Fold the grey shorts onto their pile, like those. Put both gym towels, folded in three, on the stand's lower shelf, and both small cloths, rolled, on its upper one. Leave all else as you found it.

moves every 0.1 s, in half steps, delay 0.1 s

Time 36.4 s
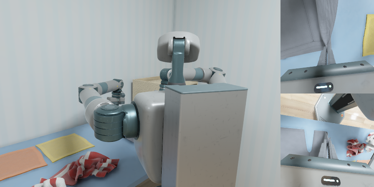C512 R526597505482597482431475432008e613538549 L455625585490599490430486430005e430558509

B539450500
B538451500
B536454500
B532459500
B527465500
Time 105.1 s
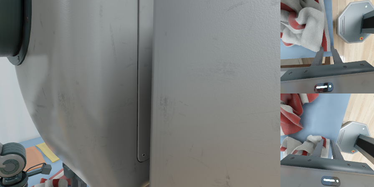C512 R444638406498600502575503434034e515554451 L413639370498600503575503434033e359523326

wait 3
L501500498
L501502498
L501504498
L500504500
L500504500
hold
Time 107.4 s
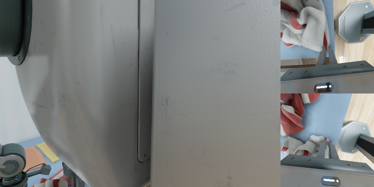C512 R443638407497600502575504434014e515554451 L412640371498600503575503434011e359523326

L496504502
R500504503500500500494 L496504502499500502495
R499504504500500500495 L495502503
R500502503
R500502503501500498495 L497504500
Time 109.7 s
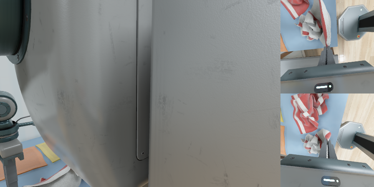C512 R438602413499600501572502431005e509538460 L405603378499600502573502431002e353496326

R492408514497504498500e487470513 L486404517498504499500e498428496
R492412514e481452518 L488408518498504499500e500430497
R494436508 L493434512
L496464505
hold
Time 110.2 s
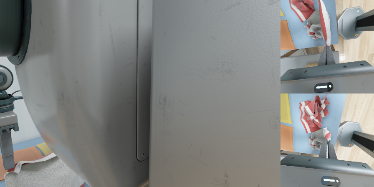C512 R436585416500600500571500430005e505529464 L403585382500600501571501430002e352482324

R501496498500502500500
hold
hold
hold
hold
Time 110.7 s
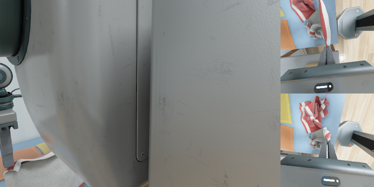C512 R436585416500600500571500429005e505528464 L402585382500600501571501430002e352481324

L503498500500502500500
hold
hold
hold
hold
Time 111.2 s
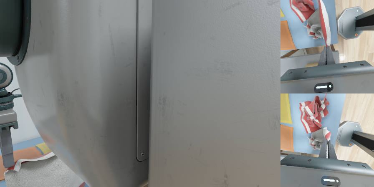C512 R436585416500600500571500429005e505528464 L402585382500600501570500429002e352481324

hold
hold
hold
R498462503e488462511 L499462502
R495426506e481426521 L493426505
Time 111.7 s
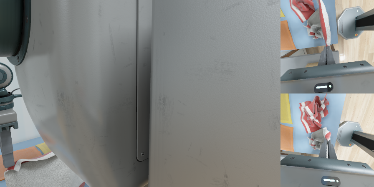C512 R436585416500600500571500429005e505528464 L402585382500600500570500429002e352481324

R493396509e477406525 L491396508
R494388508e477390525 L491388508
R494386508e483398522 L493386509
R493384509e480398515 L493386509
R493384509e489394514 L493386509
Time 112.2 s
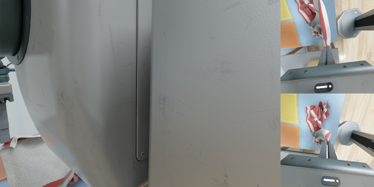C512 R435566418500600500571500429005e501510469 L401566384500600501570501429002e352468321

R491384511e490396510 L493386509
R493386509e491400505 L493386509
R493386509e495392503 L493386509e509462489
R493386509e496396499 L493386509e515446484
R493384509e498406496 L493386509
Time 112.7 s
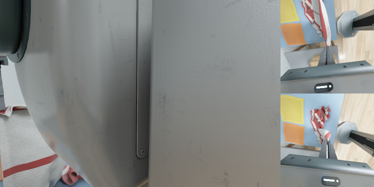C512 R433541420500600500571500429005e499489471 L398541387500600501571501429002e354455316

R493386509e499408492 L491386508
R494384511e503398487 L493384509
R494384511e504402485 L493384509
R493392509e508398481 L494392508
R495422506e507426485 L496422505
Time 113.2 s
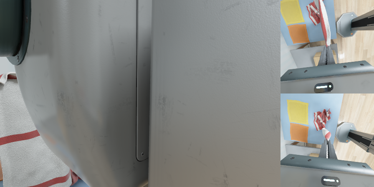C512 R431517423500600500571500429005e500467469 L396517389500600501571500429002e358443313

Re503456490 L499458502
R500484500
hold
R503498500
hold
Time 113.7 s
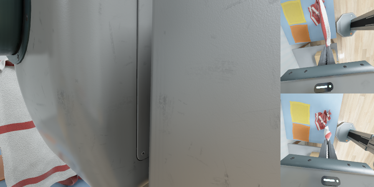C512 R430510424500600500571500429005e501457467 L395510390500600500570500429002e360439312

hold
hold
R504498495 L504498495
hold
hold
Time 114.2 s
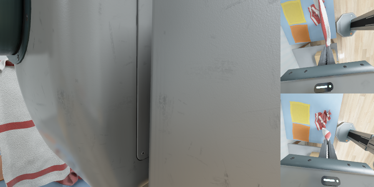C512 R430510424500600500571500429005e501457468 L396510389500600501570500429002e360439312

hold
hold
hold
hold
hold
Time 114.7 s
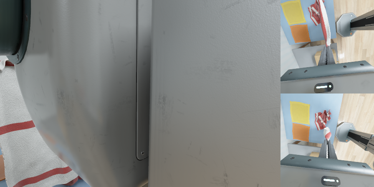C512 R430510423500600500571500429005e501457468 L396510389500600501570500429002e360439312

hold
hold
hold
hold
hold
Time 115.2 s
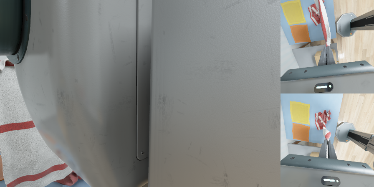C512 R430510423500600500571500429005e501457468 L396510389500600501570500429002e360439312

hold
hold
hold
hold
B500499500
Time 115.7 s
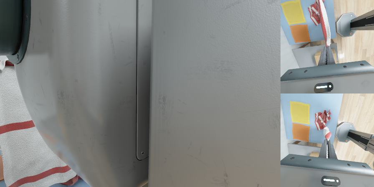C512 R430510423500600500571500429005e501457468 L396510389500600501570500429002e360439312

B501496500
B502490500
B503483500
B504476500
L509498507499500502500 B505469500
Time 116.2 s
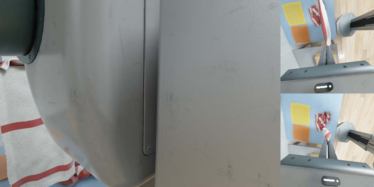C512 R432510427500600500571500429005e503457471 L398510393500600501571500429002e362439315

B506463500
L506498502 B507458500
B508454500
B508449500
B509444500
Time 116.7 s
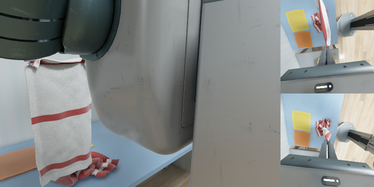C512 R446510446500600500571500429005e516457488 L412510412500600500571501429002e374438333

B510440500
R507498503 B510437500
B511434500
B511431500
B512429500
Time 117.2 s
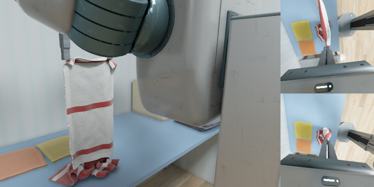C512 R466510474500600500571500429005e535457515 L432510439500600500571500429002e394438359

B512428500
B512428500
B511428500
B512429499
B512430499
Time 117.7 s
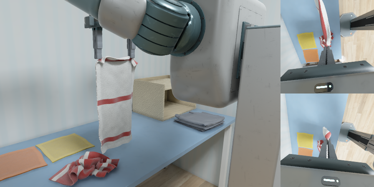C512 R490510506500600500571500429005e558457547 L455510472500600500571500429002e417438391

B511432500
B510434500
B510437500
B510441500
B509446500
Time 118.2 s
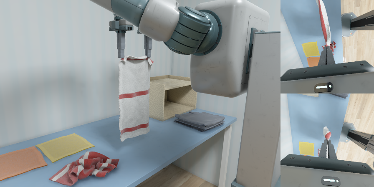C512 R511510536500600500571500429005e580457577 L477510502500600500571500429002e439438421

B509450500
B508455500
B507460500
L499498494 B505466500
B504472500
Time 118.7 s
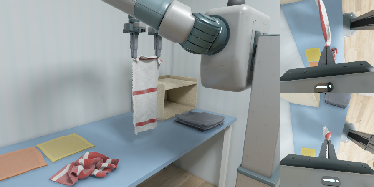C512 R526510557500600500570500429005e595457598 L491510522500600500571500429002e454438443

B503478500
B503485500
B502492500
hold
hold
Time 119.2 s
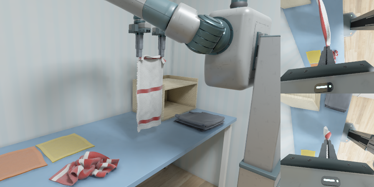C512 R531510564500600500570500429005e602457607 L497510530499600500571500429002e460438452

hold
hold
hold
hold
hold
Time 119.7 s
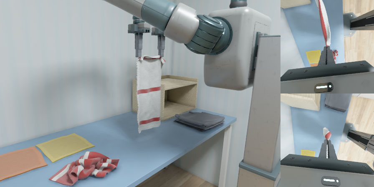C512 R531510563500600500571500429005e602457607 L496510529500600500571501429002e460438452

hold
hold
hold
hold
hold
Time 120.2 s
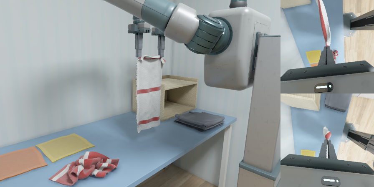C512 R531510563500600500570500429005e602457607 L496510529500600500571500429002e460438452

hold
hold
hold
hold
hold
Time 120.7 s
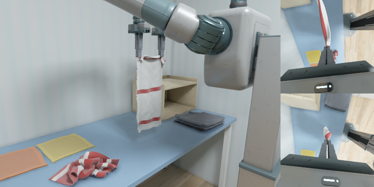C512 R531510563500600500571500429005e602457607 L496510529500600500571500429002e460438452

hold
hold
hold
hold
hold
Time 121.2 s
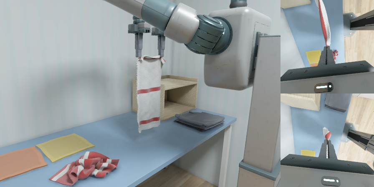C512 R531510563500600500571500429005e602457607 L496510529500600500571500429002e460438452

hold
hold
hold
hold
hold
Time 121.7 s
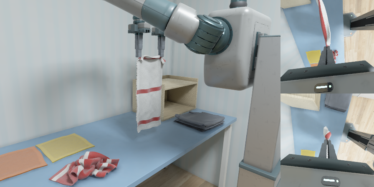C512 R531510563500600500571500429005e602457607 L496510529500600500571500429002e460438452

hold
hold
hold
hold
hold
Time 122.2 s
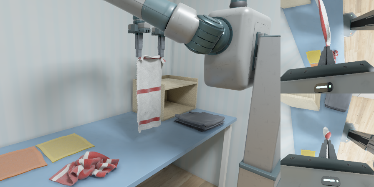C512 R531510563500600500571500429005e602457607 L496510529500600500571500429002e460438452

hold
hold
hold
hold
hold
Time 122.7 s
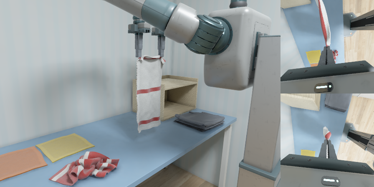C512 R531510563500600500571500429005e602457607 L496510529500600500571500429002e460438452

hold
hold
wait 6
R482502519503500502500 L482502519503500502500
R460506540506500505500 L460506540506500505500
R444510558508500509500 L444510558508500509500
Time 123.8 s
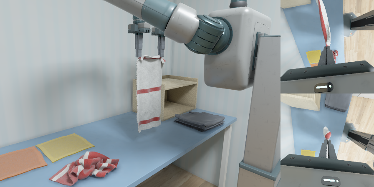C512 R530510564500600500571500429005e602457607 L496510530499600501571501429002e460439452

R436512564508500509500 L436512564510500510500
R435512566510500510500 L435512566510500510500
R436510564510500510500 L436512564510500510500e503516531
R437510563511500512500e478508493 L437510563510500510500e503514531
R439510564511500512500 L436510561510502510500e505516532
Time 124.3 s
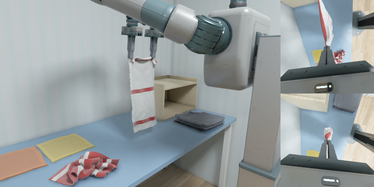C512 R517512577494600505571508430005e598460606 L483513543494600506571508430002e460442458

R438510565511500512500 L437510563510502510500
R438512565511502512500 L436512564510500510500
R435512566511502512500 L436512564511500512500
R436512564511500512500 L436512564511500512500
R437514563511500509500 L437514563511500512500
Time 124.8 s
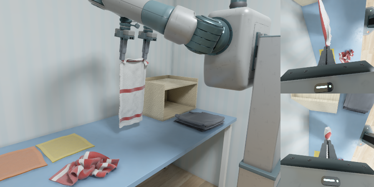C512 R504515590488598512569517430005e593463605 L469515556488599512570517430002e461446464

R439518561511500509500e467514487 L439516561511500509500
R441524561511500509500 L440524559509500507500
R444530558510500510500 L441530558509500507500
R453540549508500509500 L451542548508500509500
R466550537507500508500 L466548537
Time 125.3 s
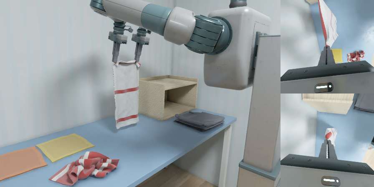C512 R491520604482597519568526432005e587466603 L456520569482597518568525432002e462451471

R496550505503500502500 L496550505
R526546474500500500500 L527546473500500500500
R548542449497500498500 L548542449497500498500e486510476
R559538439495500496500e527518517 L560540438495500493500e486506473
R563536437494500495500e526514516 L563536437495500493500
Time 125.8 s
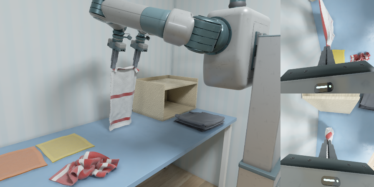C512 R490530605480596520568528432005e588472604 L455530570480596520568528432002e460456471

R563536437492500494500 L563536437493500492500
R563536437492500491500 L561534439492500494500
R563534437492500491500 L563534437491500493500
R563530437492500491500 L564532436492500491500
R566528437493500492500 L564530436492500491500
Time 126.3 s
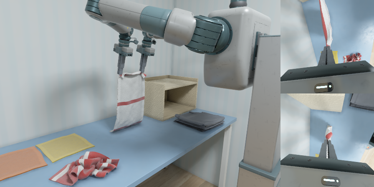C512 R502538592484598516569522431005e594475608 L468538558484598516569522431002e458456465

R564532436493500492500 L564532436493500492500
R563536437492500494500e517518508 L563534437492502494500
R560544441491500493500 L559544439492502494500e493516492
R556550445492500494500 L554550446492500494500e492518494
R550558450493500492500 L550558450495500493500
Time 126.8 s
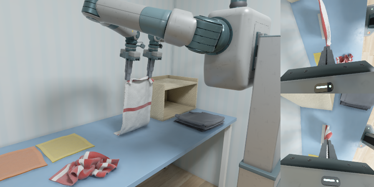C512 R515545579489599511570516430005e598478610 L480545545489599511569515430002e455458461

R547562453495500493500 L547562453495500493500
R545566454495500493500 L545566454495500493500
R545566454494500495500 L545568454494500495500
R545568454494500495500 L543568455494500495500
R545568457494500495500 L546568455494500495500
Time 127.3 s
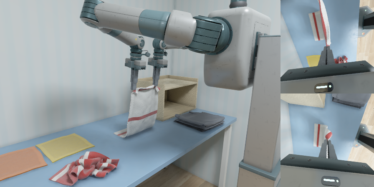C512 R524558570493599507570510429005e600486611 L490559535493600507570510429002e453465461

R545568457494500495500 L545566457e497542510
R545568457 L545568457497500495500e498542512
R543568455495498496500 L543568455497500495500
R543568455497498495500 L543568455495500493500
R542568457495500493500 L543568455
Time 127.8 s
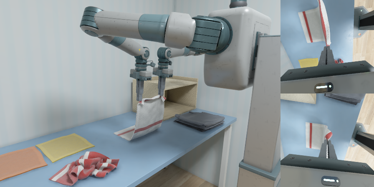C512 R533573561496600504570506429005e602496611 L499573527496600504570505429002e453473462

R542568457 L545568457495500496500
R544568458494500495500 L545568457495500496500
R541562458 L541564458494500495500e503550512
R532544469 L529544470e501534506
R519524482498500499500 L517522482e500518503
